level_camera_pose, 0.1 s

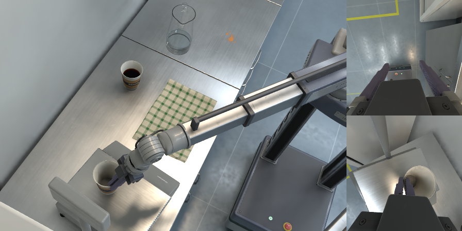R -55 1211 459, -44 89 -11, -46 -12 88, 5. L 407 1236 159, 0 100 0, -90 0 44, 80. Camera 1434, 9 85 51, 99 -11 0
R486803365456589489454488588005 L602809290500600500410500544080

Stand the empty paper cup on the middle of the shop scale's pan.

R491803357457589487451489586005
